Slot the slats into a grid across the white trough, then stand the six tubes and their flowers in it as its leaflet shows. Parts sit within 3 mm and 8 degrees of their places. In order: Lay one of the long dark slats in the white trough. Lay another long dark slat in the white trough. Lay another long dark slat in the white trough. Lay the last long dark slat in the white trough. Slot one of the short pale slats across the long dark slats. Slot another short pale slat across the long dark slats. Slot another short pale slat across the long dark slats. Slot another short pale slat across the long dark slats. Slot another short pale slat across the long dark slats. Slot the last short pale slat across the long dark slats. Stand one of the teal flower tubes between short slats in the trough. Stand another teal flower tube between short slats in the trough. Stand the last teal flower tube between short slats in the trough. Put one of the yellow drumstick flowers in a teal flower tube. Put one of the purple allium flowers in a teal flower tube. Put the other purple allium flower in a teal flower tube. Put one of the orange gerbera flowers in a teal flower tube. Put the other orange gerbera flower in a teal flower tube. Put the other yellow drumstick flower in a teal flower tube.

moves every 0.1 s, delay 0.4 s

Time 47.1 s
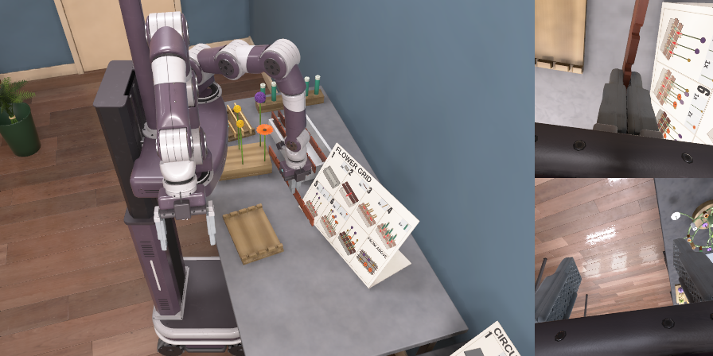C546 R449716411504594466599500513094e438635494 L521804537500600500593500536006e503680547

L510475547
L506478550
L503482552
L499487553
L496491554
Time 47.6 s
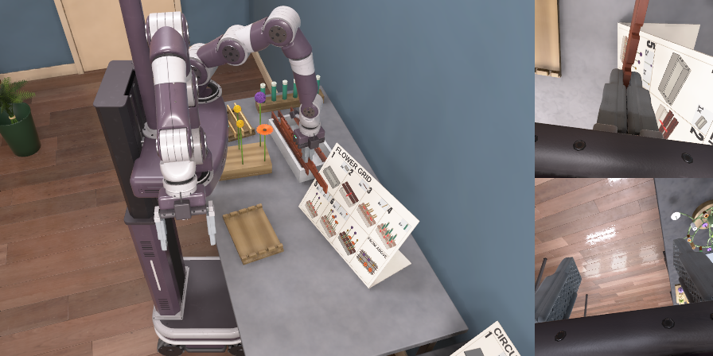C546 R449716411504594466599500513094e438635494 L530789560500600499593500536006e503667567

L495497554
L495502554501501500500
L496509553
L498515552
L503521549
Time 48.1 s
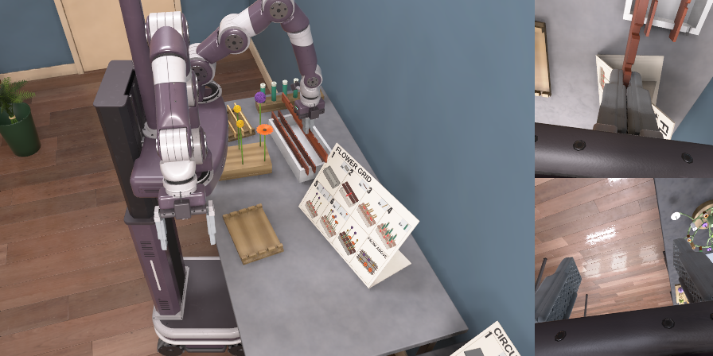C546 R449716411504594466599500513094e438635494 L530783589500600499593500536006e501662587

L508526545
L514531539
L520534534
L526535529
L529535524
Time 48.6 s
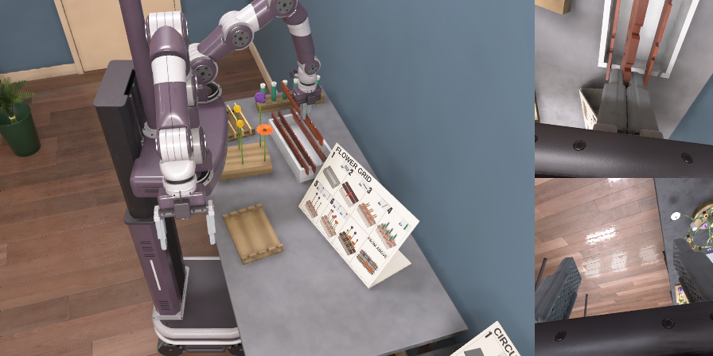C546 R449716411504594466599500513094e438635494 L531793616500600499594500535006e505672606

L527530518
L522522512
L513513506
L505504502
hold
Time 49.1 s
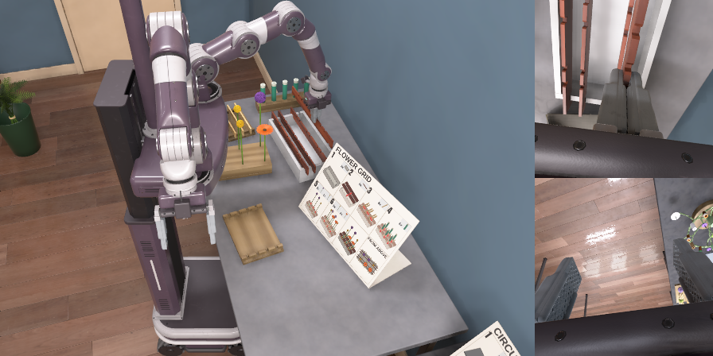C546 R449716411504594466599500513094e438635494 L545811631499600500594501535006e511696615

hold
hold
hold
hold
L499499499
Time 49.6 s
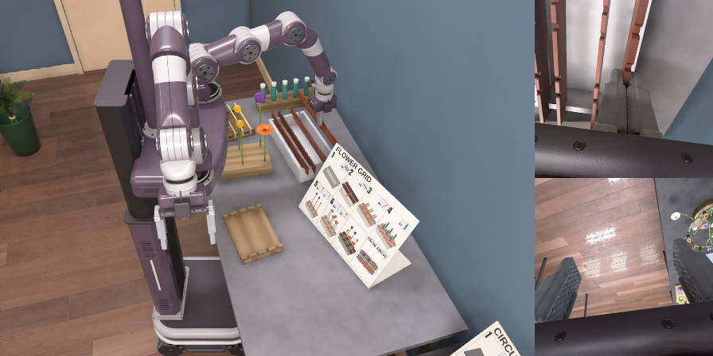C546 R449716411504594466599500513094e438635494 L549815632500600500594500535006e512701615

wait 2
L499500499
L499509499
L499520499
L499528500
L498530500
L498526499
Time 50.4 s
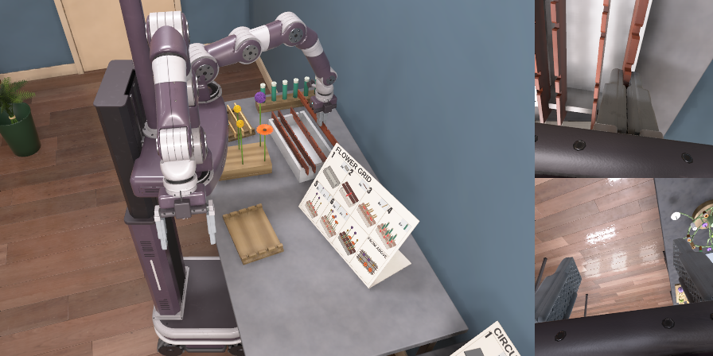C546 R449716411504594466599500513094e438635494 L549816632500600500594500535006e512701615

L499519499
L499514500
L498511500
L498510499
L499509499
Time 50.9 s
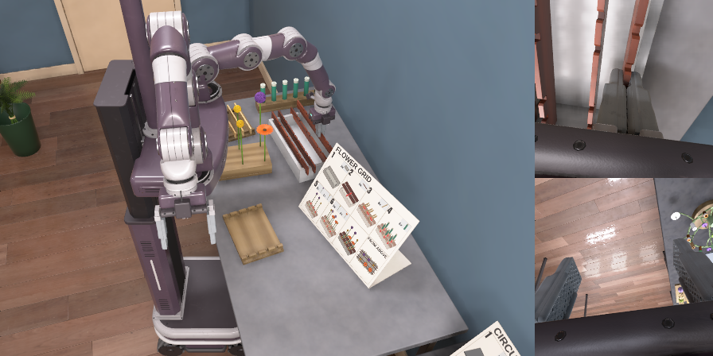C546 R449716411504594466599500513094e438635494 L549831632500600500594500535006e513715615

hold
hold
L499500500500500500515
hold
hold
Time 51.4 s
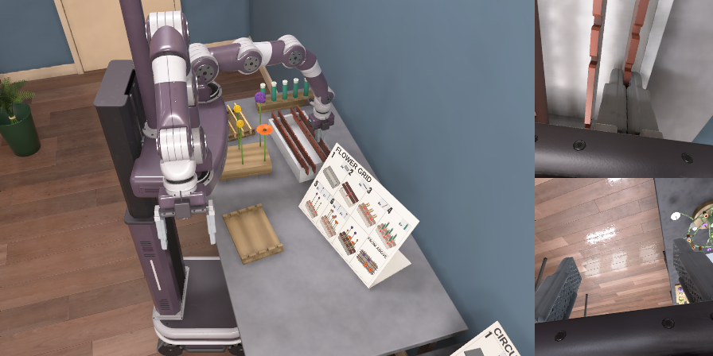C546 R449716411504594466599500513094e438635494 L549837632500600501594500535006e513722615

hold
L500497500
L499488500500499500500
L497479501500496500500
L493478506500490500500
L488481511499485500500
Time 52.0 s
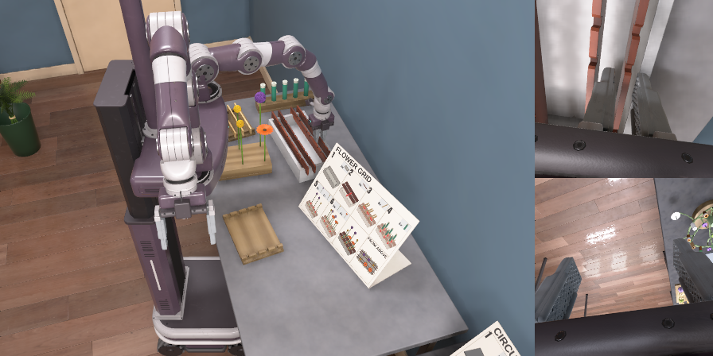C546 R449716411504594466599500513094e438635494 L549837632500600501594500535021e513723615

L485485514499483500500
L484488514500482500500
L484490514500482501500
L484490514500482501520
L484491513500482500500
